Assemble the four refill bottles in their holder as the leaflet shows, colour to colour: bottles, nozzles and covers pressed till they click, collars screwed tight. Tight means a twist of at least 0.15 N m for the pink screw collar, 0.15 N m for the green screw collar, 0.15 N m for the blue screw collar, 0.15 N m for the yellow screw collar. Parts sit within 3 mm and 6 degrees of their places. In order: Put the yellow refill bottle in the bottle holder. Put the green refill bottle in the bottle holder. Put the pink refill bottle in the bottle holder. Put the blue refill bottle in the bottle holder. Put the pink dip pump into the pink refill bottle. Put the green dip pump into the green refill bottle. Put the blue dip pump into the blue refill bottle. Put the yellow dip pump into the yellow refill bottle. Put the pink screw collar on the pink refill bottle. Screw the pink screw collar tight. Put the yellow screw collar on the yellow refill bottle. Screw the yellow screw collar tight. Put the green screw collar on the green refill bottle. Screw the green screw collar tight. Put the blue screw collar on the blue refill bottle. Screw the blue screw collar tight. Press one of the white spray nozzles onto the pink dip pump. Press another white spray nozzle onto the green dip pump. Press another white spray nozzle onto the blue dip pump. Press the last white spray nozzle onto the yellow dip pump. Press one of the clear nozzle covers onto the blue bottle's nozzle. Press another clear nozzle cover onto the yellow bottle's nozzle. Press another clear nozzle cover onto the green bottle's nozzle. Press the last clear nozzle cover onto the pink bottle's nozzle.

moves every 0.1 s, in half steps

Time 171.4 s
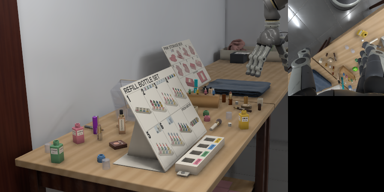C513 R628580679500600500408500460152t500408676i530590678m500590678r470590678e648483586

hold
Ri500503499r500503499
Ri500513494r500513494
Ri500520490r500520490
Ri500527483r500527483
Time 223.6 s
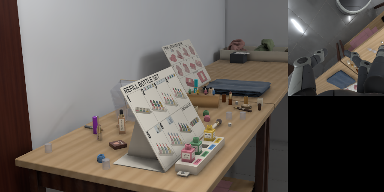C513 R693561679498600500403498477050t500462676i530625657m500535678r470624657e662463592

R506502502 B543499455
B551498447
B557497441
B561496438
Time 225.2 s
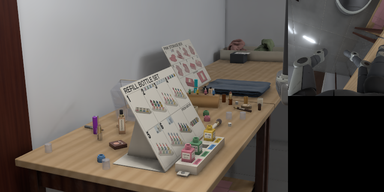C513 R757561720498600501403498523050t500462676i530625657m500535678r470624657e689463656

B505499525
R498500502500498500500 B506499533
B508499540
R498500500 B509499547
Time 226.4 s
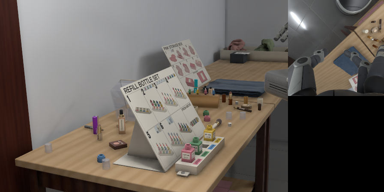C513 R688561766497600500404497473050t500462676i530625657m500535678r470624657e658463677

B517501588
B517501588
B516501587
B516501585
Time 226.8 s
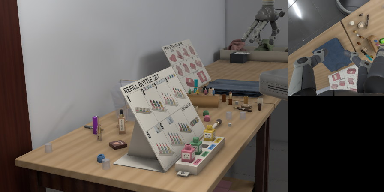C513 R645561775498600499414497450050t500462676i530625657m500535678r470624657e640463681

B516501583
B516501581
B515501578
B515501574
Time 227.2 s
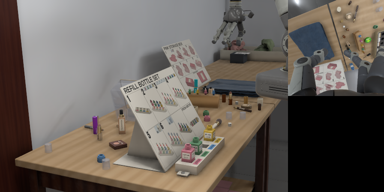C513 R605561773498600498428498431050t500462676i530625657m500535678r470624657e622463680

B514501568
B512500562
B511500557
R503498501 B510500550
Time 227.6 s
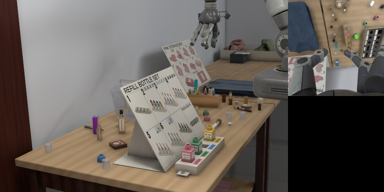C513 R575561764499600498442498419050t500462676i530625657m500535678r470624657e608463677

B509500543
B507500536
B505500528
R502500499 B504500519
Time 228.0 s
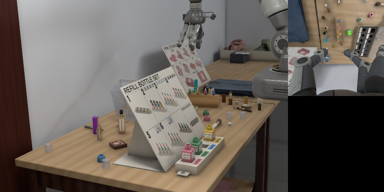C513 R557561757499600498452498413050t500462676i530625657m500535678r470624657e601463674

R503500501 B503500510
R503500503
hold
hold
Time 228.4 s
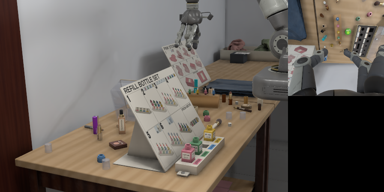C513 R555561756499600498453498412050t500462676i530625657m500535678r470624657e599463673

hold
hold
B500500500
E491512
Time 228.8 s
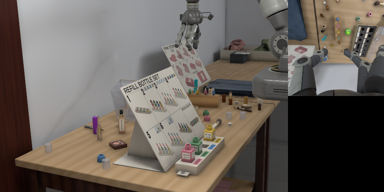C513 R555561756499600498453498412050t500462676i530625657m500535678r470624657e599463673

E472539
E450570
E435591
E433592
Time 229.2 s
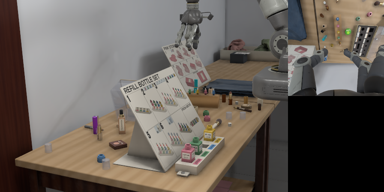C513 R555561756499600498453498412050t500462676i530625657m500535678r470624657e599463673

E448572
hold
hold
hold
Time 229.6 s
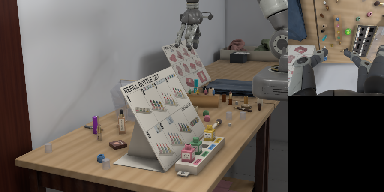C513 R555561756499600498453498412050t500462676i530625657m500535678r470624657e599463673

hold
hold
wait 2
R497496505501500502500
R487494516503500503500
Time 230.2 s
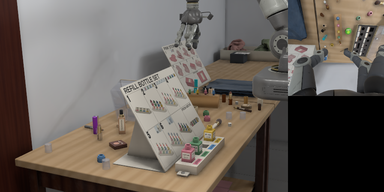C513 R554560757498600499453498412050t500462676i530625657m500535678r470624657e599463673

R469506538504500505500
R454520558506502508500
R446534567506502508500
R446540567506500508500
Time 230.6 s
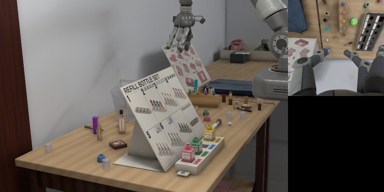C513 R544566770493600502452499412050t500462676i530625657m500535678r470624657e593470682

R448544566508500506500
R448550563508500506500
R451554561506500508500
R454558558508500509500
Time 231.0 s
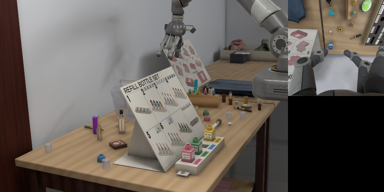C513 R533577783489599506453500412050t500462676i530625657m500535678r470624657e586483693

R456564557509500508500
R458568553508502506500
R463574546506502508500
R468578539506500508500
